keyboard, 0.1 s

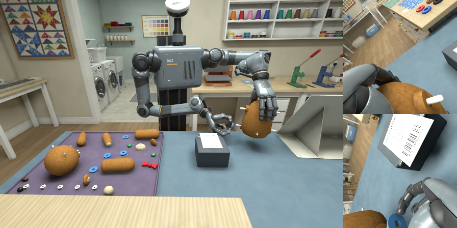R 281 386 690, 93 -2 -36, -24 71 -67, 13, tips 17 26 108, 26 65 110, 6 45 63, -14 43 57. L 367 296 655, 0 100 -1, -2 1 100, 96, tips 17 9 123, 29 -102 124, 6 -105 125, -17 -98 122. Base. Camera 469, -1 42 91, 100 2 0

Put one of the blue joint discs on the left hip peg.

R> d1 x13 L> x15
